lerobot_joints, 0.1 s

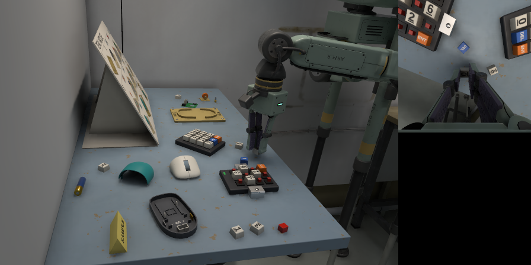R joints -99 101 81 106 77 95 -39, 568 336 39, 0 0 -100, 52 -86 0, 16. Torso joints 574. Base. Camera 843 1054 396, -15 -90 -41, -99 13 7
{"j1.pos": -98.6, "j2.pos": 100.6, "j3.pos": 81.4, "j4.pos": 105.6, "j5.pos": 77.5, "j6.pos": 95.1, "j7.pos": -39.4, "grip.pos": 14, "t1.pos": 573.8, "forward.pos": 0.0, "left.pos": 0.0, "turn_left.pos": 0.0}

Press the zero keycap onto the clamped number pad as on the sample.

{"j1.pos": -100.2, "j2.pos": 102.4, "j3.pos": 78.7, "j4.pos": 107.7, "j5.pos": 78.2, "j6.pos": 94.6, "j7.pos": -38.3, "grip.pos": 7, "t1.pos": 573.8, "forward.pos": 0.0, "left.pos": 0.0, "turn_left.pos": 0.0}
